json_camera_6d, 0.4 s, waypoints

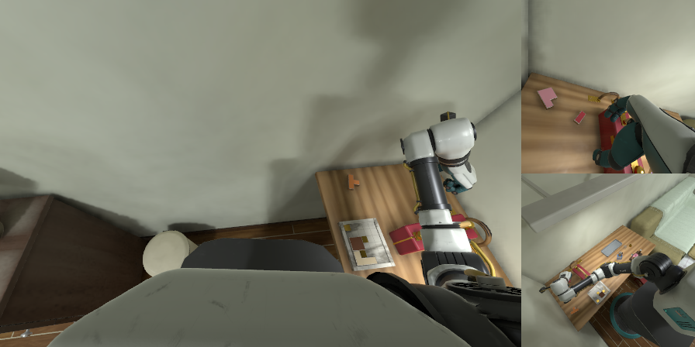R 551 30 632, 0 50 86, 94 30 -18, 58, tips 15 10 124, 24 83 125, 6 83 125, -10 40 66, -21 39 59. Base. Camera 1544, 0 -51 -86
{"arm": {"position": [0.551, 0.030, 0.632], "rotation": [0.352, -0.808, 0.472, 0.936, 0.304, -0.176], "gripper": 0.058, "thumb": [0.015, 0.010, 0.124], "index": [0.024, 0.083, 0.125], "middle": [0.006, 0.083, 0.125], "ring": [-0.010, 0.040, 0.066], "little": [-0.021, 0.039, 0.059]}, "base": [0.000, 0.000, 0.000]}

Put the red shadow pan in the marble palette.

{"arm": {"position": [0.556, 0.027, 0.639], "rotation": [0.352, -0.804, 0.478, 0.936, 0.306, -0.174], "gripper": 0.058, "thumb": [0.015, 0.010, 0.124], "index": [0.024, 0.084, 0.125], "middle": [0.006, 0.083, 0.125], "ring": [-0.010, 0.040, 0.066], "little": [-0.021, 0.039, 0.059]}, "base": [0.051, -0.052, -0.084]}
